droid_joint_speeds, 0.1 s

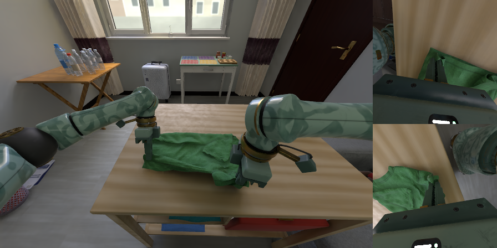R joints 114 44 -89 132 133 -110 49, 411 -151 86, 0 0 -100, -96 27 1, 4. L joints 97 26 -80 79 153 -138 19, 529 141 31, -43 0 -90, 90 1 -43, 3. Torso joints 162. Base. Head 0 39. Camera 237 0 424, 78 0 -63, 0 -100 0

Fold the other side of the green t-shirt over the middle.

[0.00, 0.00, 0.00, 0.00, 0.00, 0.00, 0.00, 0.96, 0.00, 0.00, 0.00, 0.00, 0.00, 0.00, 0.00, 0.97, 0.000, 0.000, 0.000, 0.00, 0.00, 0.00]
